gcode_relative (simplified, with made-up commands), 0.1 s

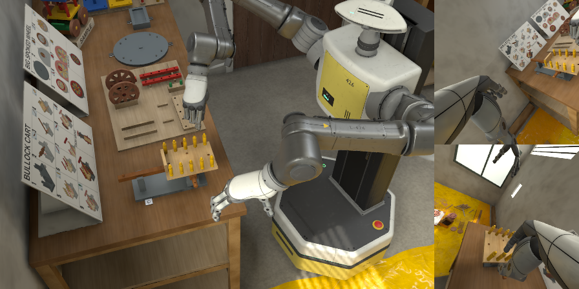R 603 -92 179, 4 4 -100, 66 75 5, 13, tips 15 30 134, 17 72 136, 7 47 80, -11 43 71. L 688 322 293, 0 0 -100, -86 52 0, 104, tips 9 10 133, 25 -112 135, 7 -113 135, -11 -113 131. Base. Camera 996 826 1174, -29 -60 -74, -88 47 -3

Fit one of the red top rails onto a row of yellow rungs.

T1 G91 G1 X-1.8 Y-28.3 Z2.3 A-0.3 B0.3 C2.0 S13.6
T2 G91 G1 X-0.1 Y-0.4 Z0.2
